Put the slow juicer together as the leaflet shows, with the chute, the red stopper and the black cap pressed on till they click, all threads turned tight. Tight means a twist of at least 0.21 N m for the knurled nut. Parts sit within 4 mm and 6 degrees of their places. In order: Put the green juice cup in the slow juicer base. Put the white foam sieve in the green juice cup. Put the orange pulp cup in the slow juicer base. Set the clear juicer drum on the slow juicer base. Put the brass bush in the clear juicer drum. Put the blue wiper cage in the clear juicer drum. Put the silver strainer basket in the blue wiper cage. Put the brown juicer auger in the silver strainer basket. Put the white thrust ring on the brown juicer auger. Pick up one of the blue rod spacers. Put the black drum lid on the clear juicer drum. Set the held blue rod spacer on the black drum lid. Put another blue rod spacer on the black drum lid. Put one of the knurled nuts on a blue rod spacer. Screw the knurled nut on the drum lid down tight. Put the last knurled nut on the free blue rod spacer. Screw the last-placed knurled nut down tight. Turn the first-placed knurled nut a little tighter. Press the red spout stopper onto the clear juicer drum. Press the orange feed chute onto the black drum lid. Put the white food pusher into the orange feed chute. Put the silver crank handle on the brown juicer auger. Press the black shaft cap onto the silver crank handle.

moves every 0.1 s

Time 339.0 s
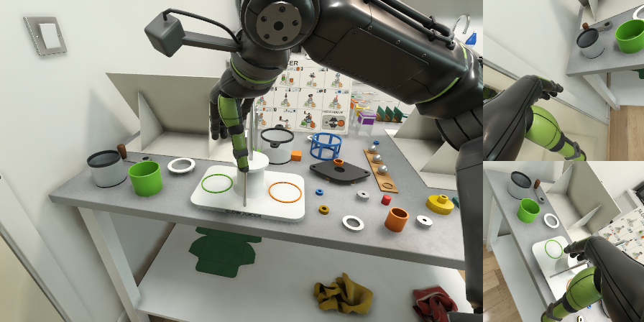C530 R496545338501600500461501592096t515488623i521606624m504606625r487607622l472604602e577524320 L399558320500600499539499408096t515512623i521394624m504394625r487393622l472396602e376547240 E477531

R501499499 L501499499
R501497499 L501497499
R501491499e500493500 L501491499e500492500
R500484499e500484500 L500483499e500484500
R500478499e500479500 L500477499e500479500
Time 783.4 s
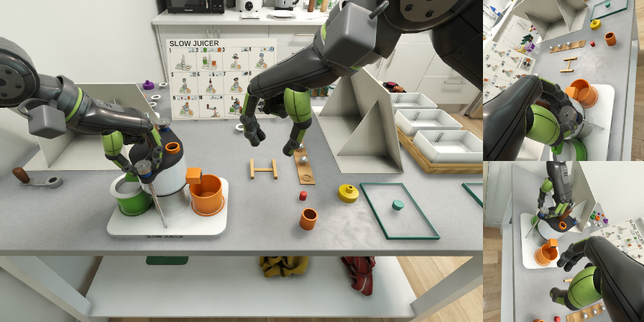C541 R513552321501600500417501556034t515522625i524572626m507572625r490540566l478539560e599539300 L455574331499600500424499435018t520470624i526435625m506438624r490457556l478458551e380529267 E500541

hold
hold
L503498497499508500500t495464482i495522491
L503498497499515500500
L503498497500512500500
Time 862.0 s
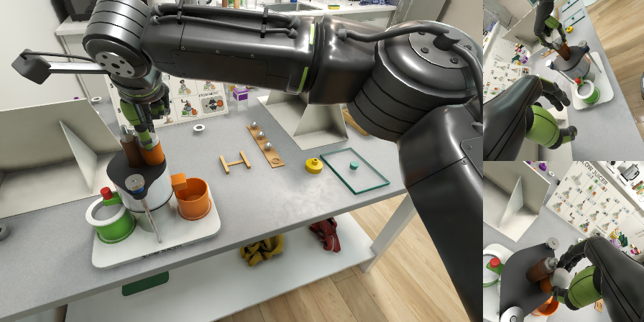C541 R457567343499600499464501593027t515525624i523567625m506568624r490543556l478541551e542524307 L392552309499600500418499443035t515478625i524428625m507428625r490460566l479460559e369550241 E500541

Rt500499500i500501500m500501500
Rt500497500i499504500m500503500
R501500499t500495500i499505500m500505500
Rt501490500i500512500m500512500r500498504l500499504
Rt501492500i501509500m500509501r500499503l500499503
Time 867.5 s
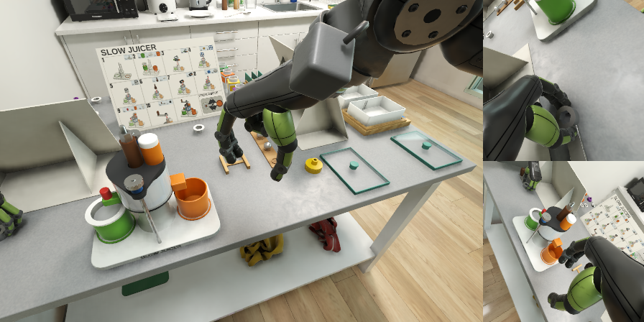C541 R506552311500600500418500557051t515514624i524579625m507580625r490540566l478539560e599527297 L357624327491599491410488458033t515477625i524431626m506428625r490460566l479460559e373561262 E500541

Lt501486497i499507498m500508498r500500498l500500498
Lt501479494i499511497m500511497r500500497
Lt502478494i499511497l501500497
Lt502477494i498512497m500511497r500500497
Lr500500497l501500498
Ll500500498
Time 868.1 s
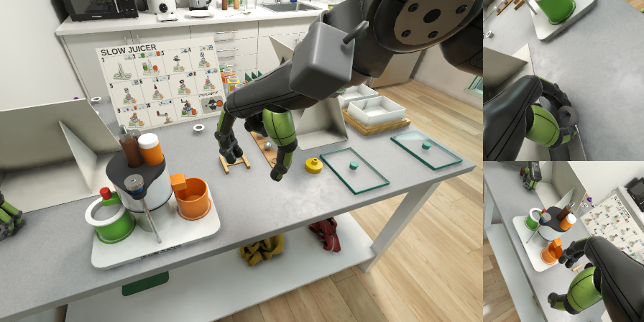C541 R506552311500600500418500557051t515514624i524579625m507580625r490540566l478539560e599527297 L357624327491599491410488458030t515476625i524433625m506430625r491460562l479460556e373561262 E500541

Lr500500497l500500498
L501492499
L501478499t502477493r499499497l500499498
L500461499
L501449499e498484497
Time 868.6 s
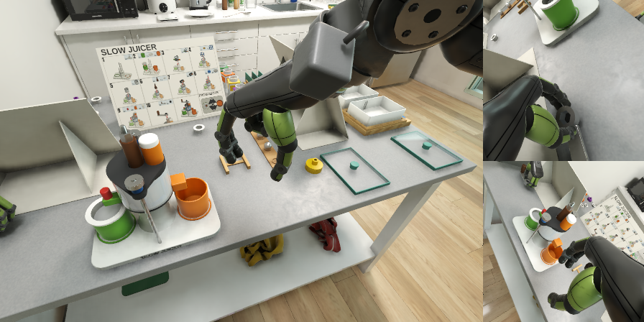C541 R506552311500600500418500557051t515514624i524579625m507580625r490540566l478539560e599527296 L357616327491599491410488459030t515476625i524433625m506430626r490459558l479459553e373559260 E500541

L503445499m500511496r500499499l500499498e498482499
L505445500
L510447501
L519449502r500499499
L529454502
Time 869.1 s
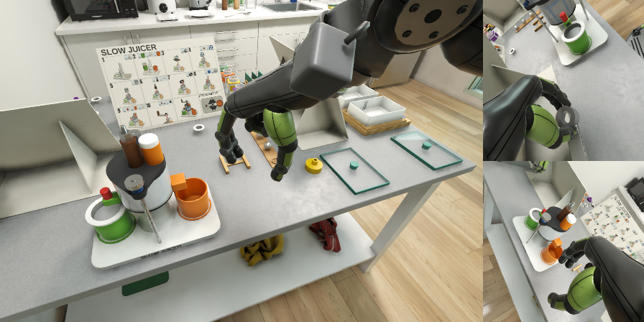C541 R506552311500600500418500557051t515514624i524579625m507580625r490540566l478539560e599527296 L361588328491599491410488458030t515476625i524433625m507430625r490458557l478458551e373551260 E500541

L537461503
L542466504
L545468505
L546469505e503490505
L546469504
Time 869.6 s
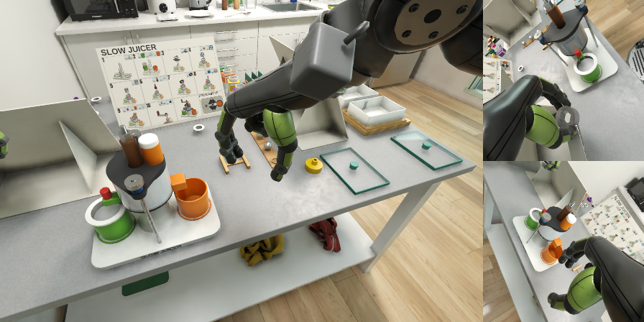C541 R506552311500600500418500557051t515514624i524579625m507580625r490540566l478539560e599527296 L382570331490599491410487458030t515476625i524433625m507430625r490458556l478458551e373547261 E500541

L545469504
L545469504
L546470504
L547471504
L549475505
